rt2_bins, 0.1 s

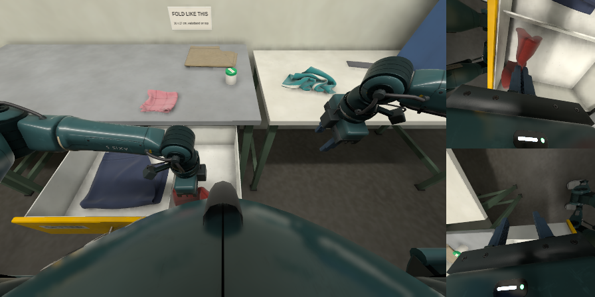R 427 -283 963, 22 0 -98, -98 1 -22, 50. L 324 87 851, -2 -2 -100, 100 1 -2, 3. Base. Head 0 52. Camera 104 0 1331, 61 0 -79, 0 -100 0

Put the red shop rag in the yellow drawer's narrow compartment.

0 128 128 128 128 128 128 138 129 128 123 127 130 128 255 128 128 128 128 128
